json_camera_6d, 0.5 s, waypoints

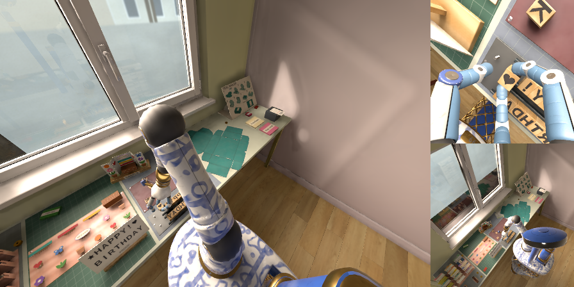R -279 310 703, -29 88 39, 60 -15 79, 32, tips 0 -24 147, 21 12 146, -21 12 147. Base. Head -46 44. Camera 1537, 0 -72 -69
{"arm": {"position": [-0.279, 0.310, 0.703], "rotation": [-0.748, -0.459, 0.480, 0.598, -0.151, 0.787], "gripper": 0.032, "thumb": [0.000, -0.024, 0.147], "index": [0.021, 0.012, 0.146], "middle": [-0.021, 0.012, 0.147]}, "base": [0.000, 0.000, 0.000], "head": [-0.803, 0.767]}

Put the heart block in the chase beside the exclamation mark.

{"arm": {"position": [-0.276, 0.314, 0.704], "rotation": [-0.715, -0.482, 0.506, 0.629, -0.128, 0.767], "gripper": 0.018, "thumb": [0.000, -0.024, 0.147], "index": [0.016, 0.012, 0.146], "middle": [-0.017, 0.011, 0.146]}, "base": [0.000, 0.000, 0.000], "head": [-0.797, 0.769]}
